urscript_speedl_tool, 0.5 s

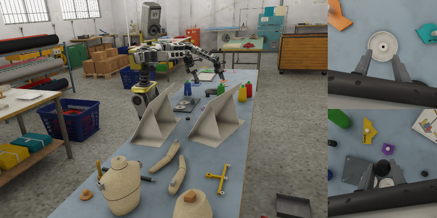R 215 481 1754, 38 93 3, 9 0 -100, 33. L 529 637 2322, 36 93 8, 23 0 -97, 44. Base. Camera 712, -2 37 93, 100 6 0

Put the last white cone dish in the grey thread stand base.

speedl(in_tool([0.000, 0.000, 0.000, 0.00, 0.00, 0.00]), a=5) # right
rq_move(202) # right
speedl(in_tool([0.002, 0.003, 0.070, 0.00, 0.00, 0.00]), a=5) # left
rq_move(152) # left
set_base([0.000, 0.000, 0.000])
